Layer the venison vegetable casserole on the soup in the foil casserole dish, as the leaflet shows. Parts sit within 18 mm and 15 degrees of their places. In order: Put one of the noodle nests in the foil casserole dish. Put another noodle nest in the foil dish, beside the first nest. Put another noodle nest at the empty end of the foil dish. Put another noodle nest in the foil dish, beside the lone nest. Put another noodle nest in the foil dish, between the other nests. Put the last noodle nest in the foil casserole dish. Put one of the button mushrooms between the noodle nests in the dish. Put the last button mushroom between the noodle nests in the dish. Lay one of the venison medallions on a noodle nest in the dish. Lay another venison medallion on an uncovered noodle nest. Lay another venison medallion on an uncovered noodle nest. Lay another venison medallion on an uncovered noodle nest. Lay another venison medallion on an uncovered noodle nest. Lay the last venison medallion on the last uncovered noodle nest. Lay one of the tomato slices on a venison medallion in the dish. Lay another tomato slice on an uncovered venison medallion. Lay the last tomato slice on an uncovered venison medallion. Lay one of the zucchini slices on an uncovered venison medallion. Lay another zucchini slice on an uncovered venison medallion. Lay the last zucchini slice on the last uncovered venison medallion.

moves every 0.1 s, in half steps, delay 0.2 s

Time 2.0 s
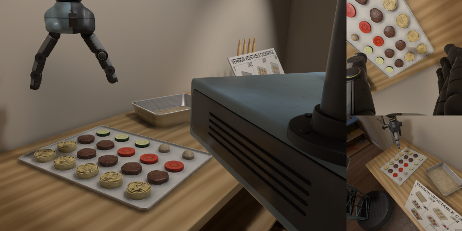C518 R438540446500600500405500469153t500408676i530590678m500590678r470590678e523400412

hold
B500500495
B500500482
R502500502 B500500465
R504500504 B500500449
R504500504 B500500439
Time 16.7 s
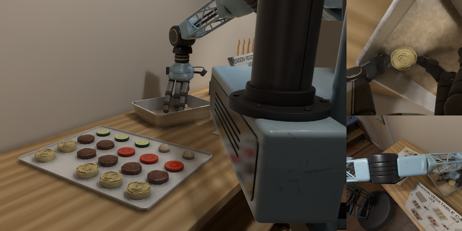C518 R509592573500600502472502404055t500459676i530612667m500537678r470612667e558484474

R499438494500502500500i500503498m500502500r500503498
R491422469500510500500t500496500i500508495m500505500r500508495
R482426436498520500500t500496500i500510493m500506500r500510493
R472450410498526500500i500507494r500507494e532394478
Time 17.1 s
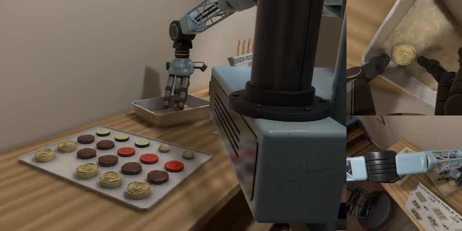C518 R509585573500600502471502404058t500457676i530612666m500539678r470612666e560479474

R468476394498528500500i500504496r500504496e526406478
R466498387496528501500i500504496r500504496
R466502387496528501500i500505496r500505496
R466508385496528501500
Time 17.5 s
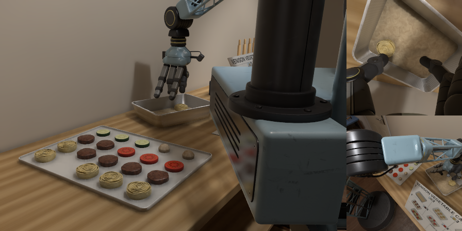C518 R504575556501600502456502410067t500454676i530620661m500544678r470620661e566458470

R464508387496526501500i500504496r500504496
R464508387496526501500
R464506387497526503500i500501499r500501499
R466506387498528502500
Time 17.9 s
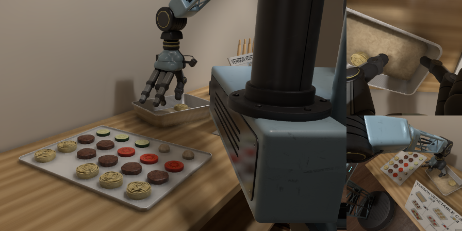C518 R497576533501600501439501421067t500454676i530624658m500544678r470624658e564442464

R466506387498526500500
R464506387496526501500
R464508387496526501500e464460469
R467508389498528500500
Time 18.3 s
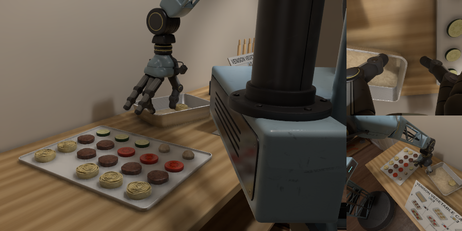C518 R490577510500600501425501434067t500454676i530625657m500544678r470625657e558430457

R467506389498526500500
R464506387498526502500
R467506389498526502500
R466506387498526500500
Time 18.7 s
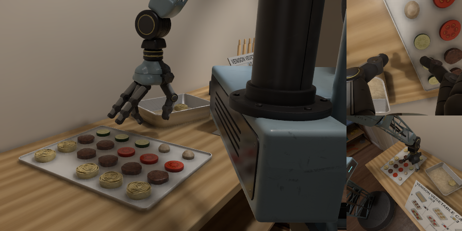C518 R484578490499600500415500448067t500454676i530625657m500544678r470625657e549421449

R464506387498526500500
R466508387498526500500
R467508389498528502500
R467506389498528502500
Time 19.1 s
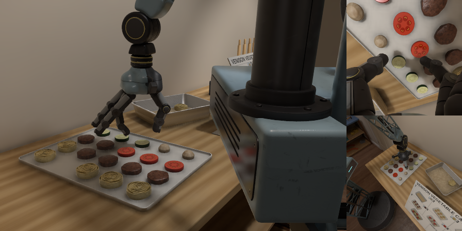C518 R477580467498600500406499465067t500454676i530625657m500544678r470625657e536414439

R466506387498526500500
R467508389498524500500
R468510392500524500500e432490435
R473520408500522500500
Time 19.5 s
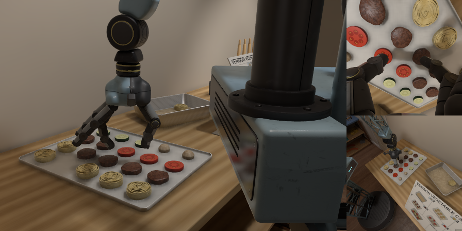C518 R470582444497600500401497484067t500454676i530625657m500544678r470625657e521409426

R477526427500518500500
R486520458500512500500
R496508482
hold
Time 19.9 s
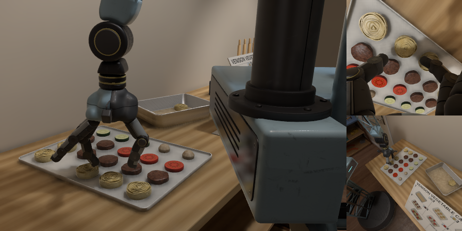C518 R464585422497600501400497502067t500454676i530625657m500544678r470625657e507408414

hold
R502518500498494502500t500501500m500499500
R504536499498488500500t500505500m500495500
R504538501500490500500t500508500m500492500
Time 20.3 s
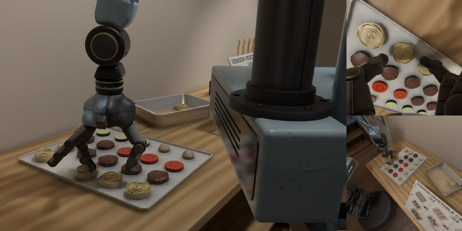C518 R463586420497600501400497505067t500454676i530625657m500544678r470625657e505409412

R500524502t500511500m500490500
R500510498t500502500i500499501m500497500r500499501
Rt500502499i500495505m500496499r500495505
R500502500i500493506r500493506
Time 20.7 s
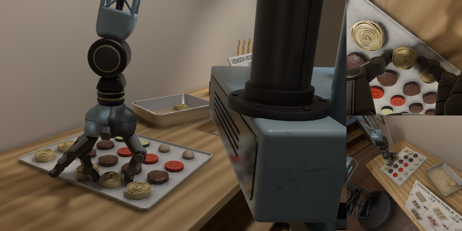C518 R464593420497600500400497499057t500459676i530625657m500539678r470625657e501413414

Rt500504499m500495499
Ri500496503m500496500r500496503
R502496500i500496503r500496503
R502488502t500503500i500496503r500496503
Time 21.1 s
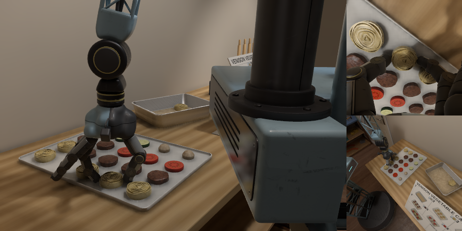C518 R464593420497600500400497499053t500461675i530620661m500536678r470620661e501414414

R505468513i500496503r500496503
R513452530
R526450560
R537460584500502498500
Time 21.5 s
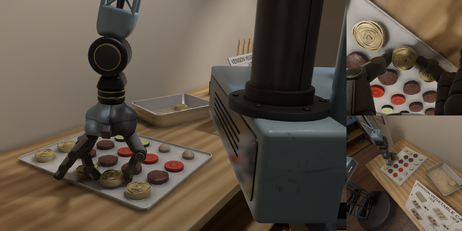C518 R464591421497600500400497499052t500461676i530614665m500537678r470614665e503412414

R543476601
R544486603
R544490605
R546492604500502498500
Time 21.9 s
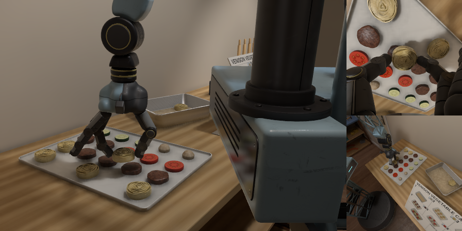C518 R470582436497600501400497500052t500461676i530613666m500537678r470613666e518408422

R544494603
R544494603
R544492605500502500500
R546492604
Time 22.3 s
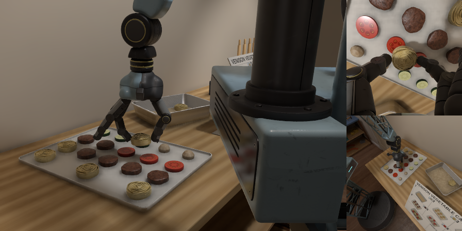C518 R479581457498600500400498500052t500461676i530613666m500537678r470613666e532410434

R546494603
R544494603502502500500
R544494603502502498500
R544492605
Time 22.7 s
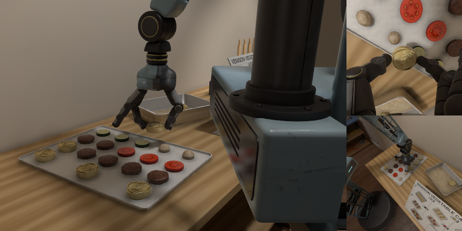C518 R488579479498600499400498501052t500461676i530613666m500537678r470613666e545415443

R544492603
R546492603
R546494603502502498500
R544494605
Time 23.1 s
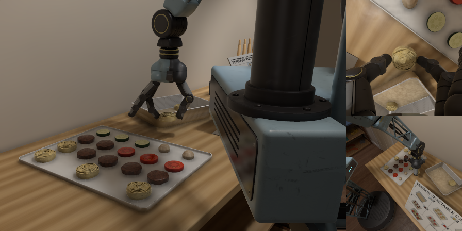C518 R497578500499600500400499502052t500461676i530613666m500537678r470613666e554421450

R544494603e536544533
R546492602
R546492603502502500500
R544494603
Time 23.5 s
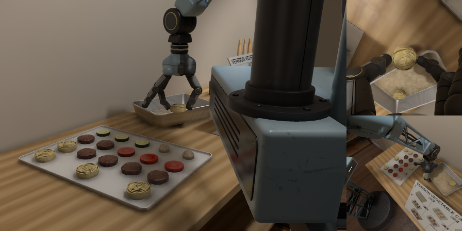C518 R506576521501600500400501503052t500461676i530613666m500537678r470613666e561429456

R542494603502502498500
R545498601
R538504588
R530512569
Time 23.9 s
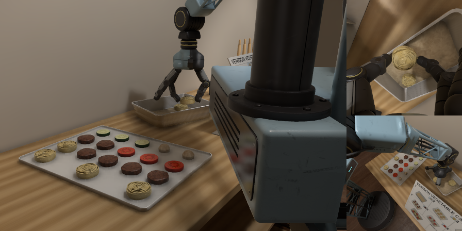C518 R514575539501600500400501503052t500461676i530613666m500537678r470613666e566440463

R515510540
hold
hold
hold
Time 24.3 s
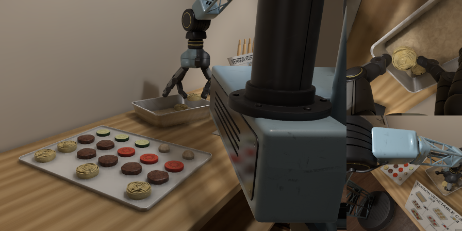C518 R521576556501600499400501504052t500461676i530613666m500537678r470613666e567451467

R500526498
R502552498
R502566498
R500558500
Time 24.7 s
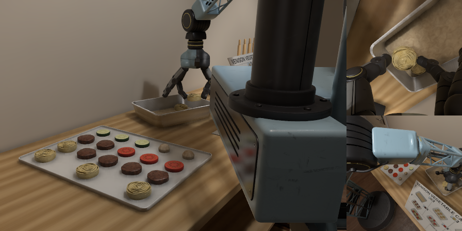C518 R521578557501600500400501504052t500461676i530613666m500537678r470613666e567451468

R500542498
R500526498
R500510500
hold
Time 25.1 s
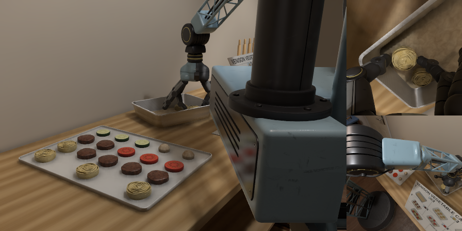C518 R521590556502600500400502504052t500461676i530613666m500537678r470613666e565458470

R502500500
hold
hold
R500500500
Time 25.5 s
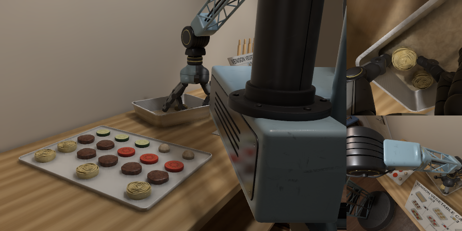C518 R521591556502600500400501504052t500461676i530613666m500537678r470613666e565459470

Rt500501500m500498500
R500502500t500499500m500499500
Rm500501500
Rt500499500
R500498500t500499500m500501500
R500494500t500498500m500502500
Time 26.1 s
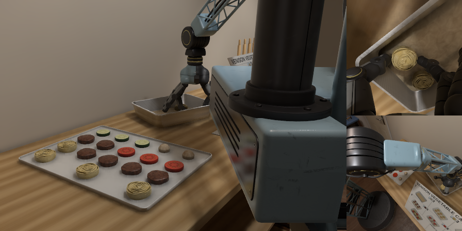C518 R521592556501600500400501504055t500460676i530613666m500538678r470613666e565459470

R500476500t500497500m500502500
R500448500t500498500m500502500
R491428486500504500500t500497500i500505496m500503500r500505496
R476422458500508500500t500495500i500508493m500505500r500508493
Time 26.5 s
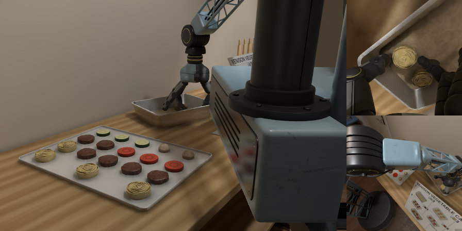C518 R521590556502600500400502504057t500459676i530613666m500539678r470613666e565458470

R458440430498512500500i500509493r500509493e495420466
R447464411498514500500i500507495r500507495
R441488403498514500500i500504497r500504497
R438500399498514502500
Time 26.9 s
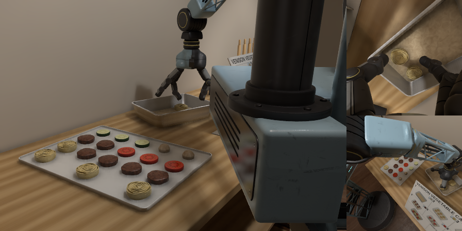C518 R515575547501600501401501510066t500454676i530622659m500544678r470622659e565444465

R438506399498514502500i500501499r500501499
R443508400498514500500
R441508401498514500500
R436508399500514502500
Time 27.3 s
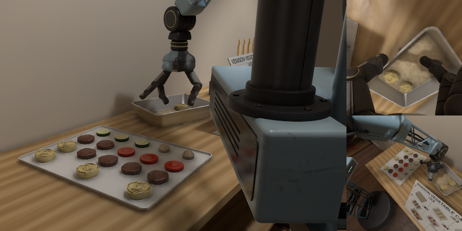C518 R505575529500600500402500519068t500454676i530624658m500544678r470624658e559432458

R440506399500514502500i500502498r500502498
R440506399498512502500
R441506401498512500500
R441508401500514500500
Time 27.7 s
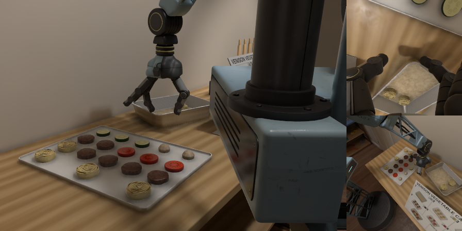C518 R491577506499600501405499530068t500453676i530623659m500544678r470623659e548424451

R440508399500514500500
R438508399498514502500
R441508401498512502500
R441508401500512502500e443484457
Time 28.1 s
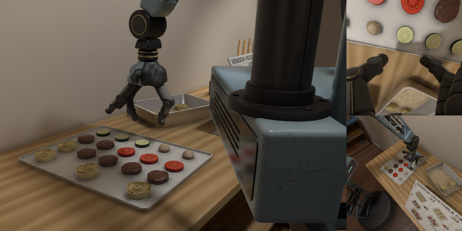C518 R479579485499600501408499539068t500453676i530623659m500544678r470623659e536418442

R440506399500514500500
R440506397500514500500
R438508399500514502500
R440508399500514502500
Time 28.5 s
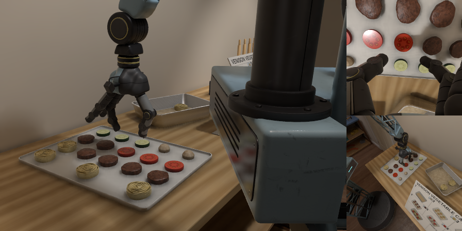C518 R468580467498600501412498547068t500453676i530623659m500544678r470623659e524414433

R441508401500512500500
R441510401500512500500
R444516408500512502500
R456524424500510502500
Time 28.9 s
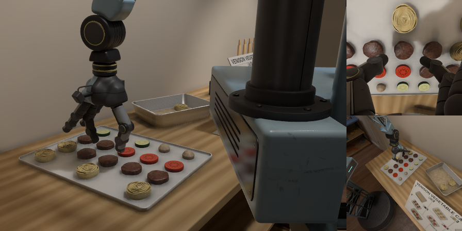C518 R456582447498600502417497556068t500453676i530623659m500544678r470623659e510412421

R473524451500508500500
R487514478
hold
hold
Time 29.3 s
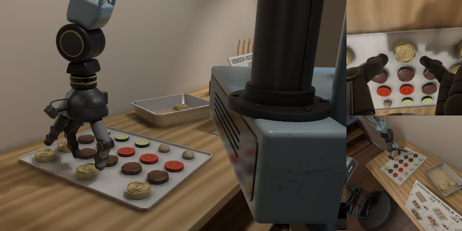C518 R447586431498600503422497562068t500453676i530623659m500544678r470623659e498414411

hold
hold
R500518500t500503500i500502498m500496500r500502498
R498534500t500507500m500493500
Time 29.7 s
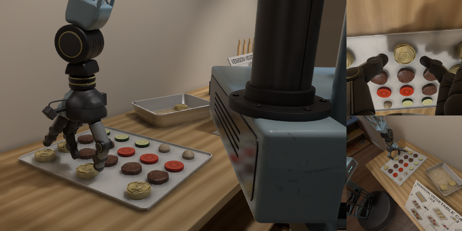C518 R446587431498600503422497562068t500453676i530623659m500544678r470623659e498414411

R498538500t500510500m500490500
R498524502t500503500m500499499
R502510500t500503500i500501499m500495499r500501499
R502504500i500499501m500495499r500499501
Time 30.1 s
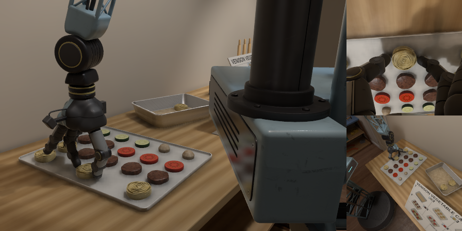C518 R446592431498600502422497562054t500460676i530622660m500537678r470622660e495418412

Rt500502500i500498502r500498502
Rt500503500i500498502r500498502
R500500500
R500496500i500498501r500498501
R500488502
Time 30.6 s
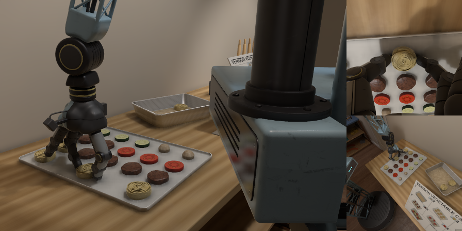C518 R446593431498600502422497562052t500460676i530620662m500536678r470620662e494419412

R505468513500506502500
R513450532498514500500
R528448561498524500500
R540460585498530498500
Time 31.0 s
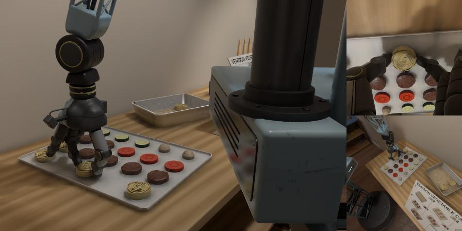C518 R446591432497600503423496563052t500461676i530613667m500536678r470613667e496417412

R547474598498532498500
R546482604498532498500
R548488604500534498500
R548490604500534500500
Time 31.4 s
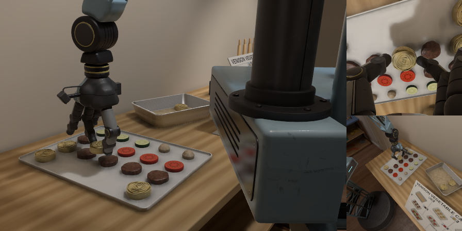C518 R453582447498600502436498577052t500461676i530612667m500536678r470612667e506413418

R548490604500532500500
R548490604500532500500
R546492604500532500500
R546492603500532500500
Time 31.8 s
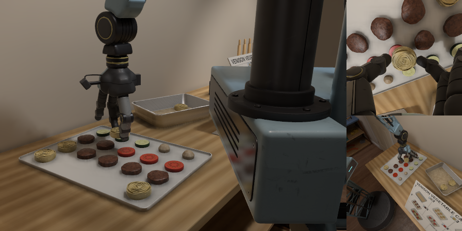C518 R463580468499600501456499590052t500461676i530612667m500536678r470612667e514414426

R548490604500532498500
R548490606500532500500e534526544
R548492604500532500500e534528544
R548492604500532500500e530530540
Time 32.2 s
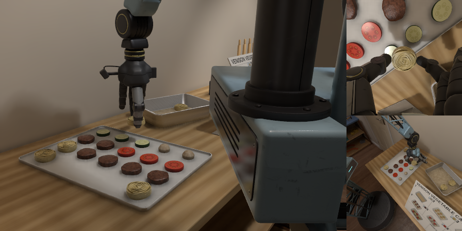C518 R472578489500600500478500597052t500461676i530612667m500536678r470612667e520418434

R546490603498532500500e523532538
R548490604498532500500
R548492604500532500500
R547494600500532500500
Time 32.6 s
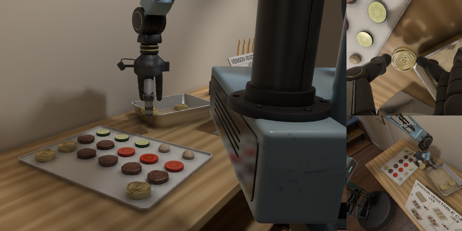C518 R480576508500600499498501600052t500461676i530612667m500536678r470612667e526425443

R540502587500528500500
R532510571500522502500
R519510541502512502500
hold
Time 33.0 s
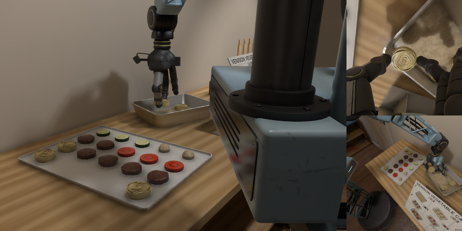C518 R491575531500600498523502597052t500461676i530612667m500536678r470612667e530434451

R498498500502500500500
hold
hold
R499526496
